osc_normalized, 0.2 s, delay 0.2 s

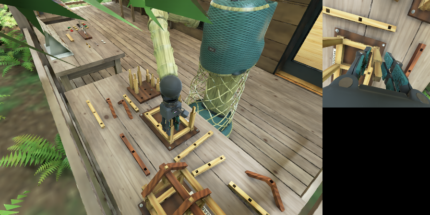R 840 225 121, 1 6 -100, 99 -15 0, 38. Base. Camera 1229 564 743, -50 -52 -69, -72 70 0

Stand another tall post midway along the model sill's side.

[-0.003, -0.011, 0.252, -0.018, 0.004, 0.001, 0.32, 0.000, 0.000, 0.000]
